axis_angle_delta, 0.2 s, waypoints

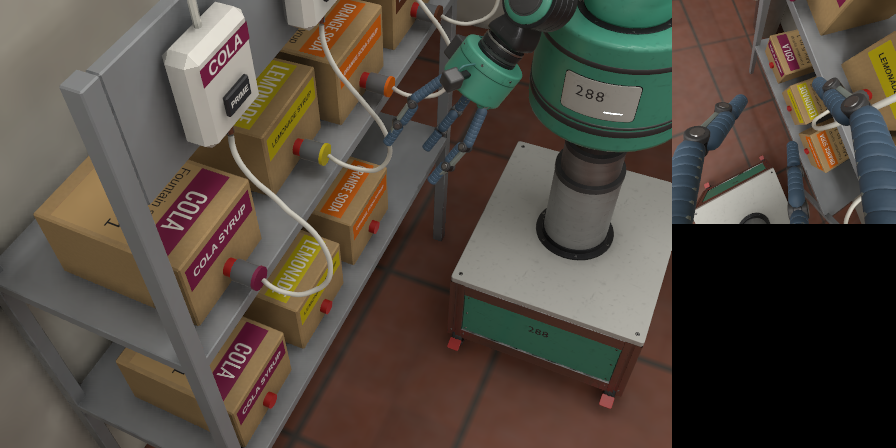R 580 -204 1055, 40 -44 -81, 29 -77 56, 90. Camera 1403 135 1933, -55 -34 -76, -45 89 -7

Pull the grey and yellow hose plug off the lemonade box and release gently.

position: -0.3 -1.0 -2.7; rotation: -0.72 0.47 -0.50 9.0
